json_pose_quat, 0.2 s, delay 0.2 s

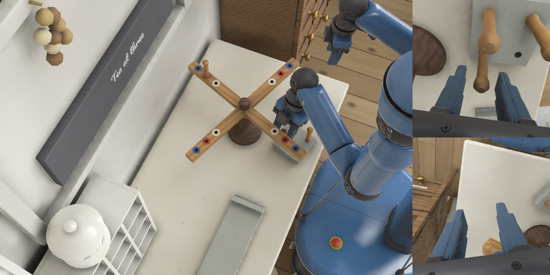R 305 -204 857, 9 3 -100, -38 93 -1, 40. L 357 49 753, 11 27 -96, -93 36 0, 40. Base. Camera 157 808 2239, 24 -39 -89, -90 -42 -6
{"right": {"position": [0.305, -0.204, 0.857], "rotation": [0.049, -0.193, 0.980, 0.007], "gripper": 0.040}, "left": {"position": [0.357, 0.049, 0.753], "rotation": [0.122, -0.558, 0.817, 0.084], "gripper": 0.040}, "base": [0.000, 0.000, 0.000]}

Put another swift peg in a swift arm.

{"left": {"position": [0.357, 0.049, 0.752], "gripper": 0.008}}
